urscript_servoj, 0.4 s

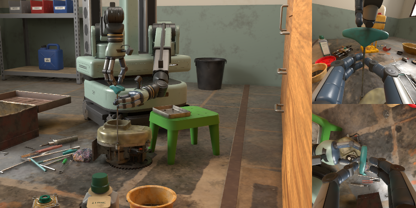R joints 18 98 200 0 -98 45, 634 -360 365, 0 0 -100, 46 -89 0, 24, tips 0 -21 145, 12 20 146, -12 20 146. L joints -31 69 200 106 -41 -26, 631 -353 276, 34 -93 -11, -94 -34 0, 0, tips 0 9 146, 12 -8 147, -12 -9 146. Torso joints 18. Camera 1989 -900 585, -87 45 -21, 46 89 0
servoj([0.3154, 1.7037, 0.200, 0.0030, -1.7064, 0.7812]) # right
rq_move(206) # right
set_thumb([0.000, -0.021, 0.145]) # right
set_index([0.012, 0.020, 0.146]) # right
set_middle([-0.012, 0.020, 0.146]) # right
servoj([-0.5340, 1.2006, 0.200, 1.8484, -0.7156, -0.4481]) # left
rq_move(254) # left
set_thumb([0.000, 0.009, 0.146]) # left
set_index([0.012, -0.008, 0.147]) # left
set_middle([-0.012, -0.009, 0.146]) # left
set_torso([0.018])

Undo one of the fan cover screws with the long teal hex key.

servoj([0.3163, 1.6706, 0.198, 0.0040, -1.6735, 0.9194]) # right
rq_move(205) # right
set_middle([-0.012, 0.021, 0.146]) # right
rq_move(255) # left
set_thumb([0.000, 0.003, 0.143]) # left
set_index([0.012, -0.004, 0.145]) # left
set_middle([-0.012, -0.005, 0.145]) # left
